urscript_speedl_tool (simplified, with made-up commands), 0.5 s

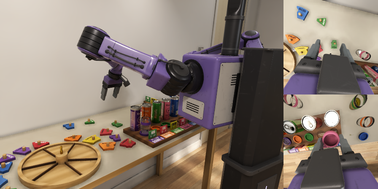R 254 279 1178, -14 98 16, 72 -1 69, 55. L -169 290 1075, -26 93 27, 72 0 70, 68. Base. Camera 466, 1 25 97, 100 -4 0

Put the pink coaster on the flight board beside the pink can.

right: speedl(in_tool([-0.050, -0.097, 0.138, -0.01, 0.04, 0.01]), a=5)
right: rq_move(121)
left: speedl(in_tool([0.000, 0.000, 0.000, 0.00, 0.00, 0.00]), a=5)
left: rq_move(70)
set_base([0.000, 0.000, 0.000])
